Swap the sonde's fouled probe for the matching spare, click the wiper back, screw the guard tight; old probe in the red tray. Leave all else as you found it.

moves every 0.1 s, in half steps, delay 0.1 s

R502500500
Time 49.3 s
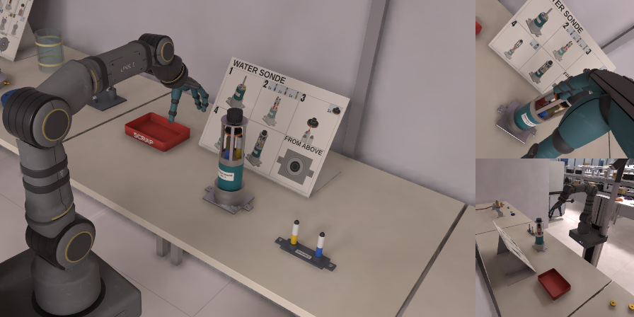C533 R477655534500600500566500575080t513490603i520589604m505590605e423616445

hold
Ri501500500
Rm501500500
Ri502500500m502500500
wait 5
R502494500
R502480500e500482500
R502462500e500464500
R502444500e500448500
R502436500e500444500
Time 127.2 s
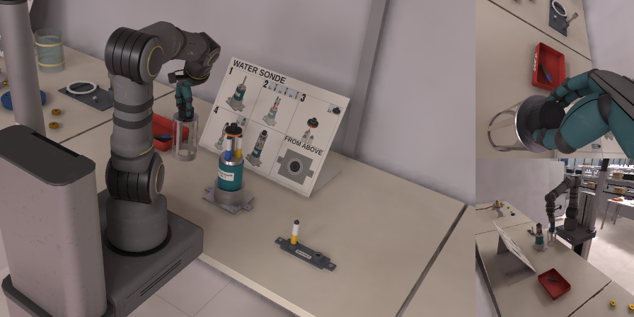C533 R475665563505599490459511590031t512518604i521561605m505563605e458597475

R545372481498468500500i498487497m499484495
R554376475498468500500t503526492m499485495
R568384470500468502500t503525492i498488497
R578394464500468502500
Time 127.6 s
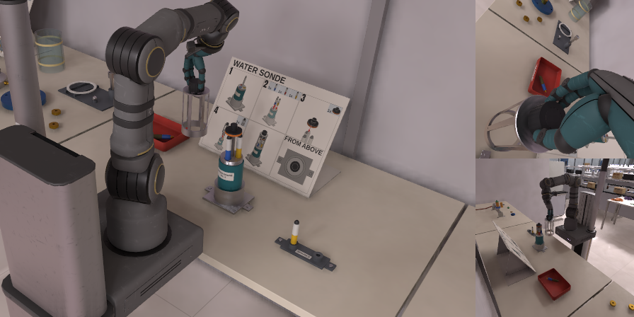C533 R482645560507599490443512581032t512518604i521562605m505563605e459597475

R592414459500468500500t503527491i498487497
R605434454500468500500t503530489i498485496m500483494
R601466454500472500500t503532488i498484496m500482493
R584502461500478500500
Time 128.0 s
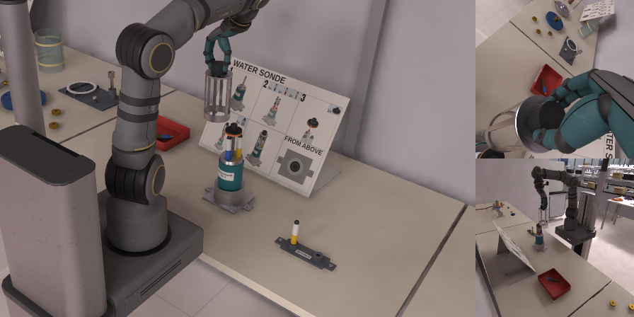C533 R499630552508599492428511569031t513518604i521562605m505563605e464598486

R556520475500484500500
R529520488
R512508495
hold
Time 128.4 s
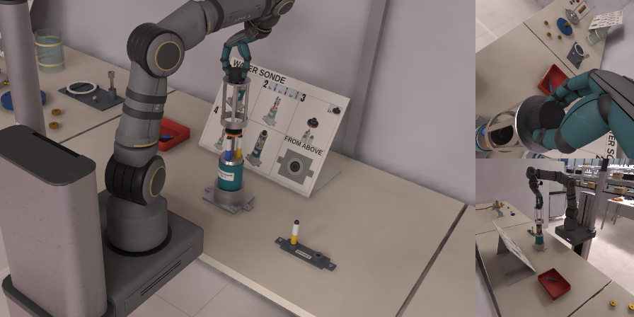C533 R506633549508599493423511563031t513518604i521561605m505563605e466599489

Rt503531489
hold
R502502500
R502524500502496500500t503530489i497485496m499483494
R502550498506490502500
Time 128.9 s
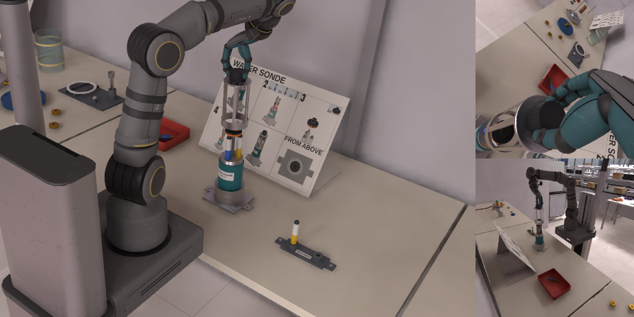C533 R506634549508599493423511563031t513518604i521561605m505563605e466599489

R502572498506478502500
R502580498504468502500
R500584498502460500500
R500580500500460500500t503531488
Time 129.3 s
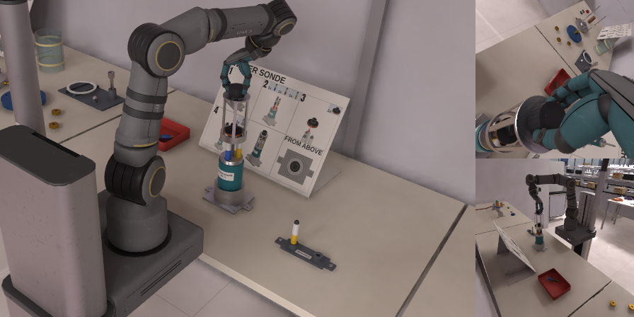C533 R507647549508600497414508551031t513518604i520562605m504563605e467600490

R500566500500468500500
R500550500500480500500
R502536498500490500500e499504514
R502526498
